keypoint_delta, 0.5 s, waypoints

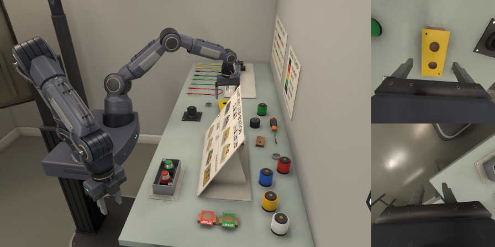R -254 647 601, -1 100 0, 66 0 75, 43. L 196 686 1390, 0 100 0, -100 0 -1, 98. Base. Camera 769, -2 52 85, 100 4 0

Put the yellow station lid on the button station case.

R500500500 L497552500503502501503500503
